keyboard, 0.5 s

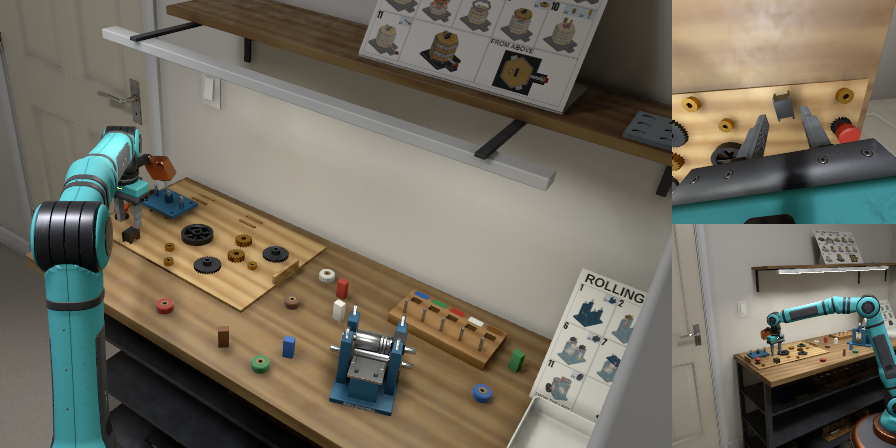R -467 939 1442, 0 100 0, -90 0 44, 45. Base. Camera 1014, 5 53 85, 100 -9 0

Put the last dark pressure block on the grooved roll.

> f30
